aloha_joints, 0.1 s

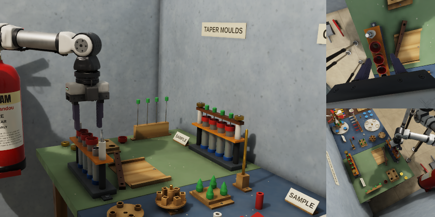R joints -58 104 82 132 74 87 47, 585 -61 955, 0 0 -100, 85 -53 0, 54. Torso joints 617. Base. Camera -181 -710 1237, 86 46 -23, 48 -88 3
[-1.007, 1.814, 1.426, 2.296, 1.297, 1.519, 0.827, 0.49, 0.617, 0.000, 0.000, 0.000]

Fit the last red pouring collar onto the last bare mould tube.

[-0.981, 1.813, 1.436, 2.137, 1.297, 1.555, 0.955, 0.49, 0.616, 0.000, 0.000, 0.000]
